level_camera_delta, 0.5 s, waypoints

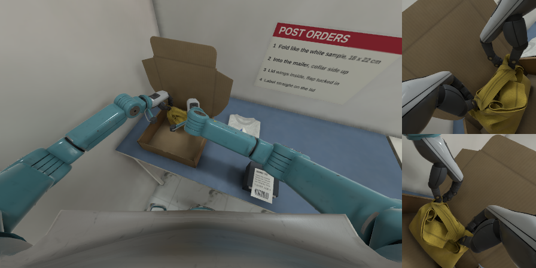R -40 480 439, -3 93 38, -5 -38 93, 5, tips 17 37 124, 20 57 126, 4 56 125. L -157 480 485, 19 93 32, -47 37 -80, 0, tips 17 -43 123, 17 -59 124, 4 -56 126. Base. Camera 620, 0 83 56, 100 0 0

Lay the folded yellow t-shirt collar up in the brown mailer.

R484519458489500499495t503534482i499473487m501488494 L484519457490500506500t502471484i502519492m500513493 B500499500
